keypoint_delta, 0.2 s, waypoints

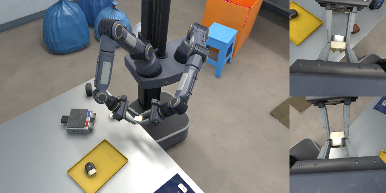R -30 1050 760, 74 67 -10, -14 0 -99, 41. L 7 1049 754, -76 65 10, 14 0 99, 41. Camera 1170, 2 76 65, 100 -2 0

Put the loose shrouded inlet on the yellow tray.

R500500500499500491502500511 L500500500504500528496500471
